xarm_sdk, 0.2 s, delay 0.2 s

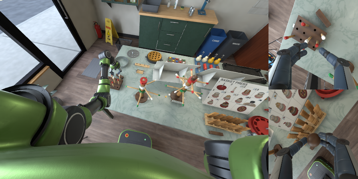R 269 -756 214, 51 -19 -84, -75 -57 -33, 28, tips 0 -23 145, 12 22 146, -12 22 146. L 645 314 197, 2 14 -99, 35 -93 -13, 31, tips 0 24 146, 12 -23 147, -12 -24 146. Base. Camera 99 12 898, 49 10 -87, 20 -98 0
right.set_servo_cartesian([269.0, -756.3, 213.9, -158.4, -25.6, -62.8])
right.set_gripper_position(189)
right.move_thumb(0.0, -23.2, 144.8)
right.move_index(11.5, 21.6, 145.9)
right.move_middle(-11.5, 22.4, 146.2)
left.set_servo_cartesian([644.6, 314.1, 197.3, -172.6, -3.7, 20.1])
left.set_gripper_position(206)
left.move_thumb(0.0, 24.2, 145.6)
left.move_index(11.5, -23.2, 146.7)
left.move_middle(-11.5, -23.8, 146.3)
base.move(0.0, 0.0, 0.0)

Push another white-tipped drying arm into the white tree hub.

right.set_servo_cartesian([268.9, -756.1, 214.1, -158.3, -25.5, -62.8])
right.set_gripper_position(85)
right.move_thumb(0.0, -3.6, 137.8)
right.move_index(11.5, 6.3, 140.6)
right.move_middle(-11.5, 6.3, 141.1)
left.set_servo_cartesian([637.3, 348.3, 147.8, -180.0, 0.1, 25.7])
left.set_gripper_position(208)
left.move_thumb(0.0, 24.3, 145.2)
left.move_index(11.5, -23.3, 146.6)
left.move_middle(-11.5, -23.9, 146.2)
base.move(-0.1, -0.1, 0.0)
